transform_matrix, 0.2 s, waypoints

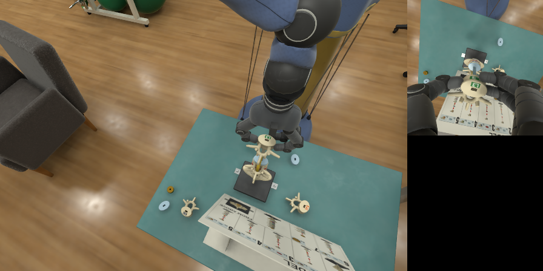R 633 144 310, 2 0 -100, -37 93 0, 34, tips 0 -34 160, 15 16 157, -15 28 160. Base. Camera 927 216 871, -34 -36 -87, -57 81 -11
matrix: -0.928 -0.372 0.016 0.633 -0.372 0.928 0.005 0.144 -0.016 -0.001 -1.000 0.310; gripper: 0.034; thumb: 0.000 -0.034 0.160; index: 0.015 0.016 0.157; middle: -0.015 0.028 0.160
base: 0.000 0.000 0.000

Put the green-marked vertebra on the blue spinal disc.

matrix: -0.928 -0.372 0.016 0.633 -0.372 0.928 0.005 0.144 -0.017 -0.001 -1.000 0.309; gripper: 0.019; thumb: 0.000 -0.027 0.157; index: 0.015 0.015 0.156; middle: -0.015 0.018 0.155
